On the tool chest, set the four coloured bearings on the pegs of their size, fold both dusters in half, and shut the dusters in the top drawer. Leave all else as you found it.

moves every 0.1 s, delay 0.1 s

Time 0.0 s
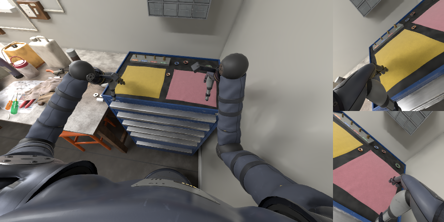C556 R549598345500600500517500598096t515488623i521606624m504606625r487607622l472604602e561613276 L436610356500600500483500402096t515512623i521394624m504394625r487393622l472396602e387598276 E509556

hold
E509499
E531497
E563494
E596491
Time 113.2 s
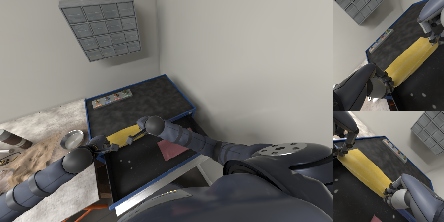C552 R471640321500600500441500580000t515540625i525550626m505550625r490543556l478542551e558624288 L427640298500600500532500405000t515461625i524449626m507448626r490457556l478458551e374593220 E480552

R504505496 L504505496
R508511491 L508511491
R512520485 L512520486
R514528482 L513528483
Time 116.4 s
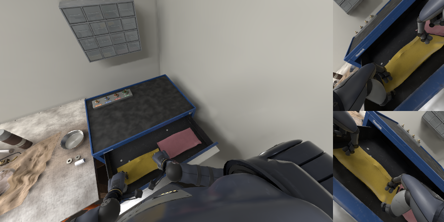C552 R489676289500600500441500580034t515523624i524571626m507571625r490541564l479539559e584625259 L445676266500600500532500405027t515474624i524433626m506432625r490459564l478461558e386607201 E480552

R503477501r500500501 L501478498502500501500
R504469506r500499501 L500472499505501502500r500501501
R506464513e503497515 L500469500510503503500e493491495
R508462518r500499501e504496520 L501470499514504504500
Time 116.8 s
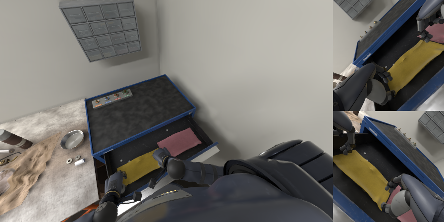C552 R491665290500600500441499580034t515522624i523571626m507571625r490541565l478539560e586624260 L446666265498600506531506405026t515474624i524433626m506432625r490460566l479461559e385605199 E480552

R510462521e503495521 L505475496516505504500
R510464520e502495521 L509480491517505505500
R507471516 L512484487518505505500
R505480511 L515486485518505504500
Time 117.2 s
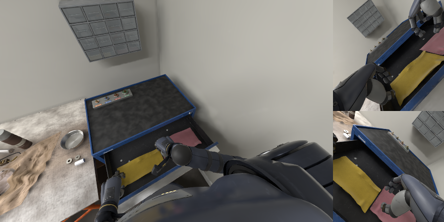C552 R495649299499600500441499580034t515522624i523571626m507571625r490540566l478539560e587622268 L448655264493595530523530407026t515473624i524433626m506432625r490460566l479461559e384602194 E480552

R502490506 L517490478517504504500
L520493471515504503500
R500500500 L523498461513504502500
L525502454511503502500e516506483
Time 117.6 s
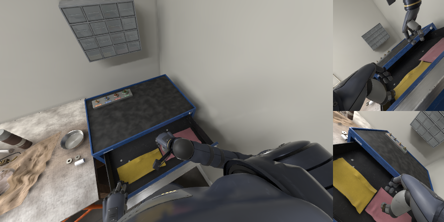C552 R496645301500600500441500580034t515522624i523571626m507571625r490540566l478539560e587621271 L455650254491585552515553416026t515473624i524433626m506432625r490460566l479461559e387603186 E480552

L525506453509503502500
L523510458508503501500
L517519470505502500500
L510527483502501500500
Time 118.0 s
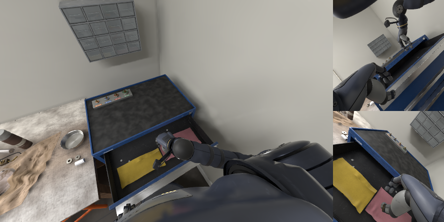C552 R496645301500600500441500580034t515522624i523571626m507571625r490540566l478539560e587621272 L465653235492577563511563423026t515473624i524433626m506432625r490460566l479461559e394605179 E480552

L504525492
L502518497
L501510499
hold
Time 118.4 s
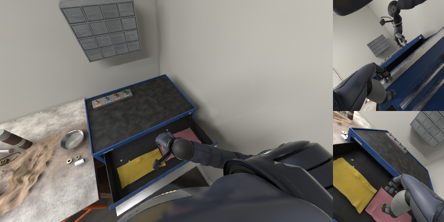C552 R496645301500600500441500580034t515522624i523571626m507571625r490540566l478539560e587621271 L467663232492576564510564424026t515473624i524433626m506432625r490460566l479461559e400609178 E480552

hold
hold
L499493501t500504500i500496500m500497500
L498485503
R500501499 L496477507
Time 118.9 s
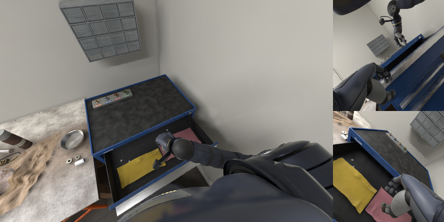C552 R496645301500600500441500580034t515522624i523571626m507571625r490540566l478539560e587621271 L467662232492577564510564424027t515474624i524432626m506432625r490460566l479461559e399609179 E480552

R499501499 L493473514498499500500
R498503497 L486478525496498500500e483491509
R498505496 L479487536494498499500
R497507495 L475494544492498498500
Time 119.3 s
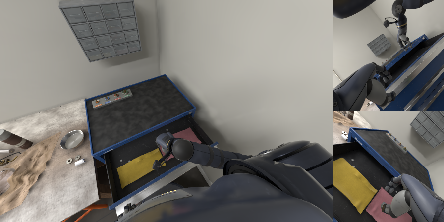C552 R495646301500600500441500580034t515522624i523571626m507571625r490540566l478539560e587622271 L463652239491579561511561422033t515477624i524429626m506429625r490460566l479461559e394605180 E480552

R496508494 L474497546491497498500
R496509493 L477501540489497498500
R497511491 L480504532487496497500
R497514490 L484508524485496497500
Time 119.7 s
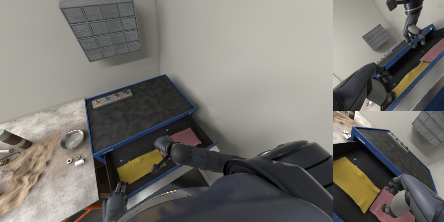C552 R494650298500600500441500580034t515522624i523571626m507571625r490540566l478539560e586622268 L453651257491587548516549414033t515477624i524429626m506429625r490460566l479461559e387602187 E480552

R496516489 L488512518484496496500e494502518
R495517488 L489515514483495496500e495503519
R496519488500501500500 L490517513483495496500
R496524489 L494521509483496495500
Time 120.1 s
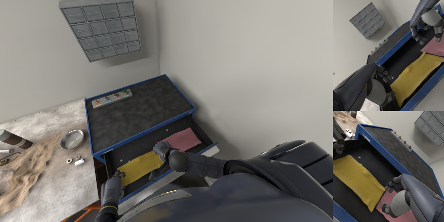C552 R492656293500600500441500580034t515522624i523571626m507571625r490540566l478539560e586624264 L447657265493596526524527407033t515477624i524429626m506429625r490460566l479461559e384602194 E480552

R496527489 L497525504484496495500
R497522492 L500522501488497496500
R499515494 L501515500492498498500
R500508497 L500507500496499499500
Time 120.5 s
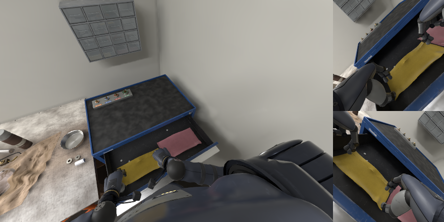C552 R490667289500600500441500581034t515522624i523571626m507571625r490540566l478539560e585624259 L446667267499600504530504405033t515477624i524429626m506429625r490460566l479461559e385605200 E480552

L500502500
hold
hold
R501504500 L500505500
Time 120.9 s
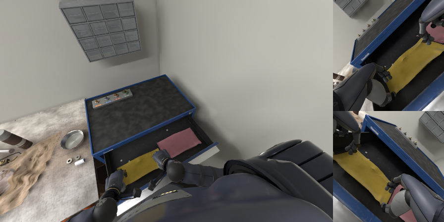C552 R490669288500600500441500581034t515522624i523571626m507571625r490540566l478539560e585624258 L446668266500600500531500405033t515477624i524429626m506429625r490460566l479461559e385606201 E480552

R501510500 L501510500
R502516500501499500500e503499502 L502516499501499501500
R502519500501499501500e504499502 L502519499
R501518500e502499499 L501519500
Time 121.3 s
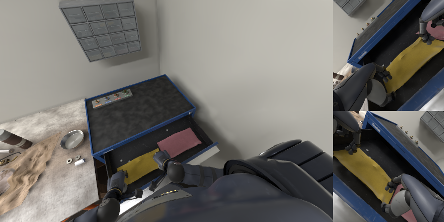C552 R491674288500600501441499580034t515522624i523571626m507571625r490540566l478539560e586624258 L446674266499600501532501405033t515477624i524429626m506429625r490460566l479461559e387607200 E480552

R500515499e500500498 L500516500
R500511499 L500511499
R500507500 L500507499
hold
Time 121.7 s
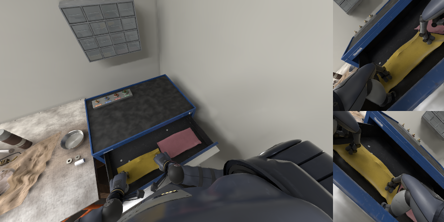C552 R491680288499600501440498580034t515522624i523571626m507571625r490540566l478539560e586624258 L446680266499600501532501405033t515477624i524429626m506429625r490460566l479461559e388609200 E480552

hold
Rt500503500i500496500m500497500 Lt500495500i500505500m500503500
Rt500504500i500495500m500496500 Lt500494500m500504500
Ri500495500m500496500 Lt500494500i500506500m500504500
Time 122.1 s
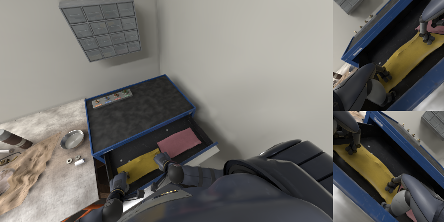C552 R491680288499600501441498580031t515524624i523569625m506570625r490540566l478539560e586624258 L446680267499600502532502405030t515476624i524431626m506431625r490460566l479461559e388609200 E480552

Rt500503501i500495500m500496501 Lt500495500i500506500m500504501
Rt500503501i500495500m500496501 Lt500495500i500506500m500504501
Rt500504500i500495500m500495500 Li500506500m500505500
Rt500506500i500494500m500494500 Lt500495500i500506500m500506500
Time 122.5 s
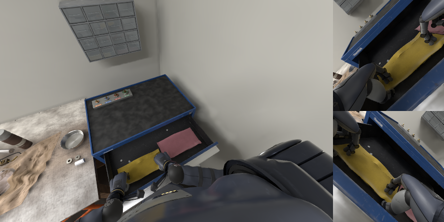C552 R491680288499600501441498580022t515527625i523563626m506564626r490540566l478539560e586624258 L446680267499600502532502405018t515469625i524437626m506436626r490460566l479461559e388609200 E480552

Rt500506500i500494500m500495500 Lt500495500i500506500m500505500
Rt499505500i500494500m500495500 Lt500495500i500507500m500505500
R501502499t499505500i500494500m500495500 Lt500495500i500507500m500506500
Rt500506500i500494500m500495500 Lt500494500i499507500m500506500
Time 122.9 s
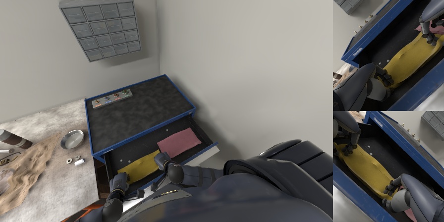C552 R491679288499600501441498580009t515533625i524557626m506558625r490540566l478539560e586624258 L446679267499600502532502405007t515465625i524444626m506442626r490460566l479461559e388609200 E480552

Rt500506500i500493500m500495500 Lt500494500i499508499m500506500
Rt500507500i500493499m500495500 Lt500492499i499507498m500506499
Rt500507499i500494498m500494499 Li499504499m500503499
Rt500507499m500494499 Lt500488496i498505498m500505497r500500499
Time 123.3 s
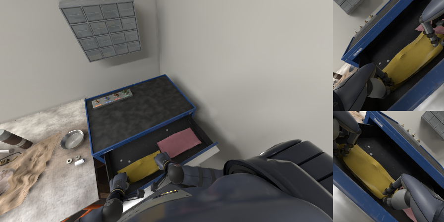C552 R490679288498600501441498580000t515537626i524551626m507553626r490540566l478539560e586624258 L446679267499600502532502405000t515463626i524450626m507447626r490460566l479461559e388609200 E480552

Rt500507498m499498499 Lt501482494i498508497m499506496r500500497l500500497
Rt500513496i498494498m499496497r500500499l501501499 Lt502480493i497509496m499508496
Rt501518494i497491497m499493496r500500497l501500497 Li498508497r500500497
Rt501520493i496490497m499492496 Lr500500497l501499498
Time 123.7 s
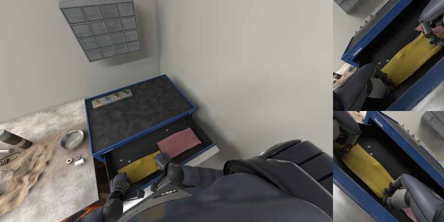C552 R490679288499600501440498580000t515538626i525551626m506553626r490540565l479539559e586624258 L447679266500600501532501405000t513461625i523453625m506447625r490460563l479461557e388609201 E480552

Rr500500497l501500497 Ll501499498
Rm499492496r500500497l501501497 Lr500500497l500499498
Lr500500497l500500498
R501502501r500500497l500500498 Ll500500498
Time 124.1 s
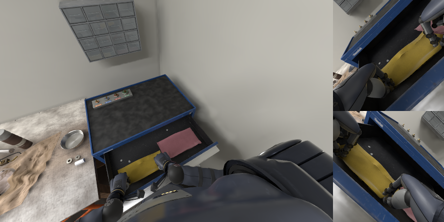C552 R490679288499600501440498580000t515538626i524550626m506552626r490540561l479540555e586624258 L447679267500600501532501405000t514461625i524453625m506447625r490460560l479460554e388609201 E480552

Rt502520493i497490496r500501497l500500498 Lt503481493r500499497l500499498
R501498502t502521492m499491496l500500498 L498498501t503480493i497507497m499509496l500499498
R500493503r500501498l500501498 L497493502
R497485506r500501498 L496486505r499499499l500499499e494494504
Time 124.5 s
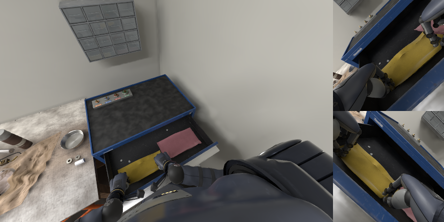C552 R491679288499600501441499580000t515538626i525550626m506552625r490541558l479540553e586624258 L446678267500600501532501405000t514460625i524453625m506448625r490459557l479459552e388609201 E480552

R495477510m500492496l500501499 L495478508e492493506
R492472516r500501499l500501499 L493471513r499498499e490492508
R489469521r500501499 L491469517e490492510
R486468525l500501499 L488468522e489491513
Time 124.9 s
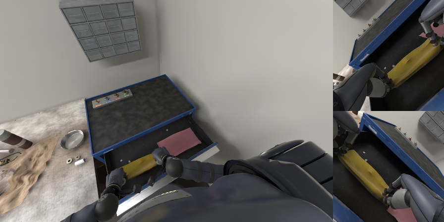C552 R488669293499600501441498580000t515538625i525550626m506551625r490542557l478541551e584625262 L444668271499600501532501405000t514458625i523454624m506447626r490458556l478458551e385606203 E480552

R486469526499500499500r499501499 L486469525499500500500
R486471527 L486470527
R485473527 L486472527
R485475527 L485476527
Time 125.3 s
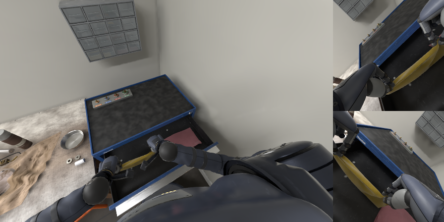C552 R482655305500600500441500580000t515538625i525550626m506551625r490543556l478542551e576626271 L438655282500600500532500405000t514458625i523454624m506447626r490457556l478458551e381603209 E480552

R486478526 L486479526
R489484521 L489484521
R493490514 L492489514
R497495507 L496495507500500500500
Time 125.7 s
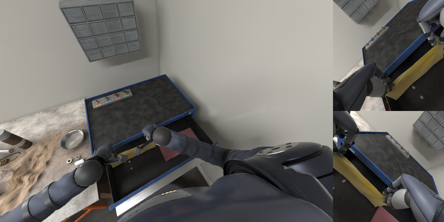C552 R477647315500600500441500580000t515538625i525550626m506551625r490543556l478542551e567626279 L433647292500600500532500405000t514458625i523454624m506447626r490457556l478458551e379600215 E480552

hold
hold
hold
hold
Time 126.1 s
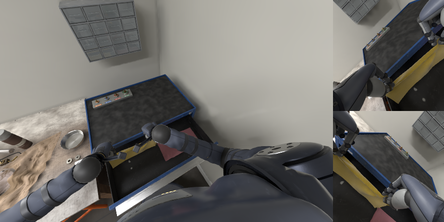C552 R476646316500600500441500580000t515538625i525550626m506551625r490543556l478542551e566626281 L432646293500600500532500405000t514458625i523454624m506447626r490457556l478458551e378599217 E480552

L500500500
hold
hold
hold
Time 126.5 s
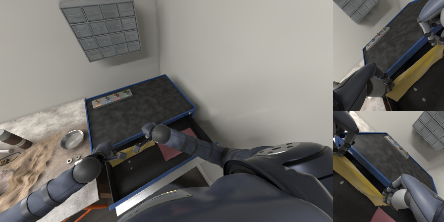C552 R476646316500600500441500580000t515538625i525550626m506551625r490543556l478542551e566626281 L433646293500600500532500405000t514458625i523454624m506447626r490457556l478458551e378599217 E480552

hold
hold
hold
hold
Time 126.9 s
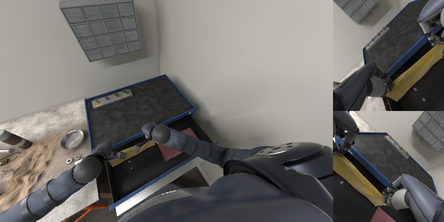C552 R476646316500600500441500580000t515538625i525550626m506551625r490543556l478542551e566626281 L433646293500600500532500405000t514458625i523454624m506447626r490457556l478458551e378599217 E480552

hold
hold
hold
hold
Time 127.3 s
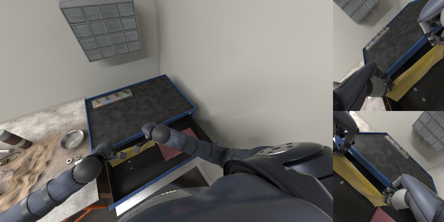C552 R476646316500600500441500580000t515538625i525550626m506551625r490543556l478542551e566626281 L433646293500600500532500405000t514458625i523454624m506447626r490457556l478458551e378599217 E480552

hold
hold
hold
hold
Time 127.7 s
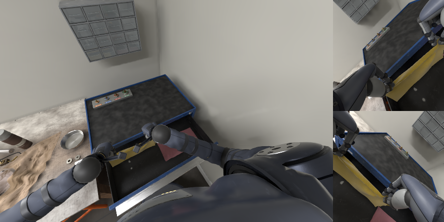C552 R476646316500600500441500580000t515538625i525550626m506551625r490543556l478542551e566626281 L433646293500600500532500405000t514458625i523454624m506447626r490457556l478458551e378599217 E480552

hold
hold
hold
hold
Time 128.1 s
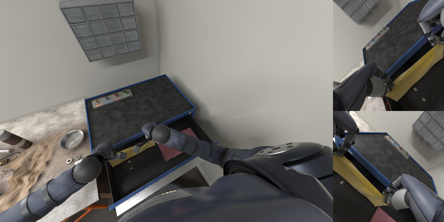C552 R476646316500600500441500580000t515538625i525550626m506551625r490543556l478542551e566626281 L433646293500600500532500405000t514458625i523454624m506447626r490457556l478458551e378599217 E480552

hold
hold
hold
hold
R500505498 L500505498e499498500
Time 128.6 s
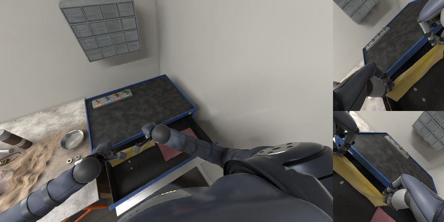C552 R476646316500600500441500580000t515538625i525550626m506551625r490543556l478542551e566626281 L433646293500600500532500405000t514458625i523454624m506447626r490457556l478458551e378599217 E480552

R501511496 L501511496
R505518490e511501493 L504518490
R508522484e515501488 L508523483
R512524477 L512524477
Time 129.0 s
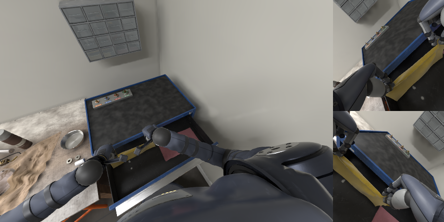C552 R477651314500600500441500580000t515538625i525550626m506551625r490543556l478542551e568626279 L433651291500600500532500405000t514458625i523454624m506447626r490457556l478458551e379600215 E480552

R514524473 L514524473
R515526473 L514526473
R514529475 L513529475
R512531478 L512530478
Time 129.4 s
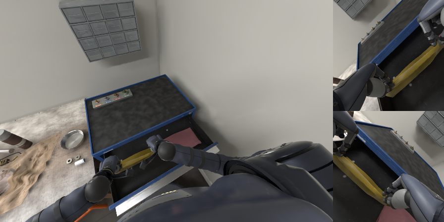C552 R482662303500600500441499580000t515538625i525550626m506551625r490543556l478542551e576626270 L438662280500600500532500405000t514458625i523454624m506447626r490457556l478458551e382603208 E480552

R510530481 L511530481e509508491
R510526482 L510526482
R509520484 L508520484
R507513488 L507513487
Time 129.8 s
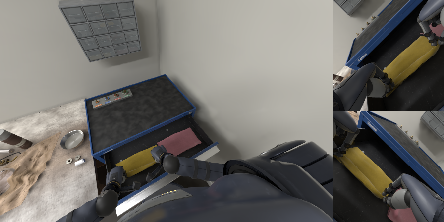C552 R487674294500600500441500580000t515538625i525550626m506551625r490543556l478542551e582626261 L443674271499600500532500405000t514458625i523454624m506447626r490457556l478458551e386607203 E480552

R504507492 L505507492
R502503496 L502502497
hold
L499500500
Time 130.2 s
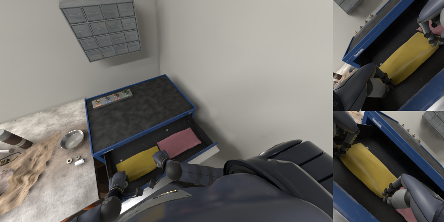C552 R489678290500600500441500580000t515538625i525550626m506551625r490543556l478542551e584625258 L445678268500600500532500405000t514458625i523454624m506447626r490457556l478458551e388608201 E480552

hold
hold
R501499499t502520493 L500500499i498505498
R501498499t501512496i498497499m500499498r500499502l500499501 L501499498t502491496i500499500m500503497r500501502l500501501
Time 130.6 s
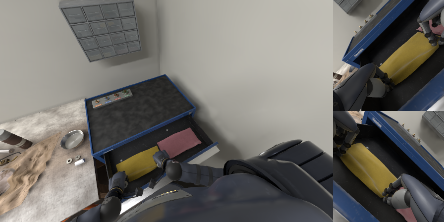C552 R489678290500600500441500580000t515538625i525550626m506551625r490543556l478542551e584625258 L445678267500600500532500405000t514458625i523454624m506447626r490457556l478458551e387608201 E480552

R501498498t501496499i499510501m501511500r500498507l501498505 L501498498t501505499i502489502m500493499r500501503l501503503
R501498497t500485499i499518500m501518500r500498506l501499506 L501498497t501514500i500480501m500486500r500502508l501502505
R502498497t500483499i499515498m500518500l501498507 L502498497t501517500i500480500m500486500r500501505l500501504
R502499497i499514499m500511500r500500502 L502499497t501513501i500486499l500501503
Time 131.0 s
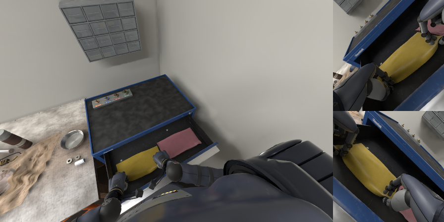C552 R490677289500600500441500580017t515531625i524562626m507564625r490540562l478540556e585625258 L446677266500600500532500405010t515465624i524443627m506438625r490459561l479460555e387608200 E480552

R501499497t500495500i500506500r500500502e502499503 L502499498t500505500m500497500r500500502l500500502
R501498497e502499503 L501498498
R501492499r500500502 L501493498i500499500r500500502l501500502
R502485499r500500502 L501486498r500500502
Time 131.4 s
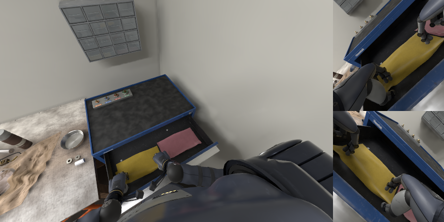C552 R490676288500600500441500580033t515523624i524571626m506571625r490540564l479539559e586624258 L446676265500600500532500405026t515474624i524433625m506432625r490460564l478460557e388608200 E480552

R502476502 L501478500502501500500
R503469507 L500471501505501501500l500500501
R505464514 L499469501510503503500e493491496
R508462519 L500470500514504505500
